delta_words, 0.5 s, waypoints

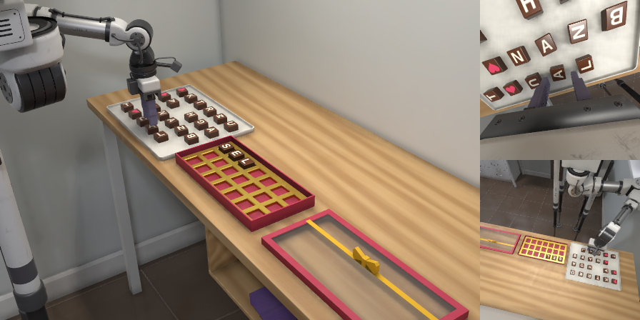R -267 655 1394, 1 100 0, 42 0 -91, 42. Base. Camera 706, -2 50 87, 100 4 0

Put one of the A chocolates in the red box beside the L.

R down 25 away 4 ccw 1 close 15 B500500500
